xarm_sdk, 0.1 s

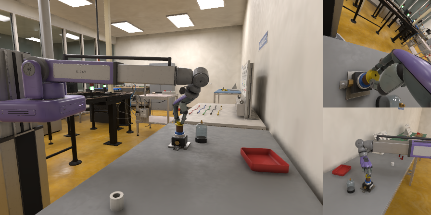R 669 29 123, 1 0 -100, -64 77 0, 19, tips 15 30 122, 23 64 123, 6 64 122, -8 29 64, -17 31 57. Base. Camera 642 -842 312, -7 99 -14, 100 7 -1
arm.set_servo_cartesian([668.9, 28.6, 123.2, -179.8, 0.4, -140.5])
arm.set_gripper_position(176)
arm.move_thumb(15.1, 30.0, 121.6)
arm.move_index(23.4, 64.4, 123.0)
arm.move_middle(5.5, 64.2, 122.4)
arm.move_ring(-7.8, 28.8, 64.3)
arm.move_little(-16.9, 30.8, 56.8)
base.move(0.0, 0.0, 0.0)

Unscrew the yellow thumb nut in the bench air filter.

arm.set_servo_cartesian([668.9, 29.2, 123.0, -180.0, 0.1, -140.2])
arm.set_gripper_position(42)
arm.move_thumb(17.1, 50.1, 113.6)
arm.move_index(22.4, 52.3, 120.0)
arm.move_middle(5.5, 55.2, 118.4)
arm.move_ring(-8.1, 28.9, 62.6)
arm.move_little(-15.9, 30.8, 56.9)
